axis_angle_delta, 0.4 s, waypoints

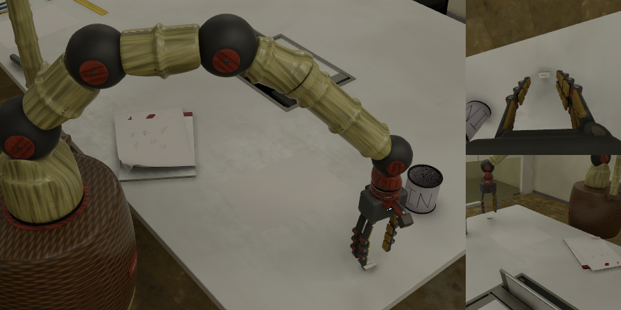R 743 106 65, 0 0 -100, -84 -54 0, 61. Camera 577 -914 1165, -12 76 -64, 99 14 -1

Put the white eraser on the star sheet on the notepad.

position: -0.2 0.1 -4.5
